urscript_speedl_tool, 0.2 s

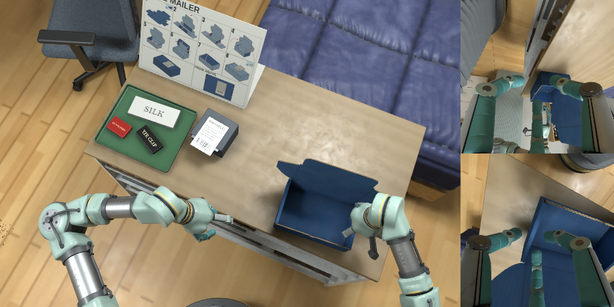R 363 1202 205, -3 100 3, -87 -4 50, 37, tips 0 -36 146, 19 9 146, -20 11 146. L -38 1139 206, 50 87 1, -38 21 90, 47, tips 0 32 147, 27 -16 146, -27 -16 146. Base. Camera 2052, 0 94 34, 100 0 0

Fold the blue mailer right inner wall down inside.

speedl(in_tool([0.111, -0.095, -0.103, -0.21, -0.17, -0.54]), a=5) # right
rq_move(193) # right
set_thumb([0.000, 0.024, 0.003]) # right
set_index([0.000, 0.000, 0.000]) # right
set_middle([0.005, -0.004, 0.001]) # right
speedl(in_tool([0.103, 0.071, -0.125, -0.02, -0.15, 0.45]), a=5) # left
rq_move(158) # left
set_thumb([0.000, 0.014, 0.000]) # left
set_index([0.008, -0.007, 0.000]) # left
set_middle([-0.008, -0.007, 0.000]) # left
set_base([0.000, 0.000, 0.00])
